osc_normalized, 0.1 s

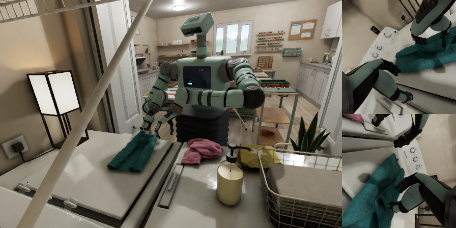R 440 -122 79, 20 -31 -93, 95 28 12, 36, tips 13 15 104, 17 63 105, 4 63 105. L 460 25 103, 10 0 -100, -90 43 -9, 58, tips 13 -4 104, 18 -74 105, 4 -75 106. Base. Camera 1013 470 470, -76 -55 -35, -57 82 -6

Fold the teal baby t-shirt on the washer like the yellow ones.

[-0.001, 0.007, 0.013, 0.000, 0.000, 0.000, 0.11, 0.000, 0.000, 0.000, 0.000, 0.000, 0.000, 0.000, 0.000, 0.000, 0.000, 0.000, 0.000, 0.000, 0.000, 0.000, -0.42, 0.000, 0.000, 0.000, 0.000, 0.000, 0.000, 0.000, 0.000, 0.000, 0.000, 0.000, 0.000]
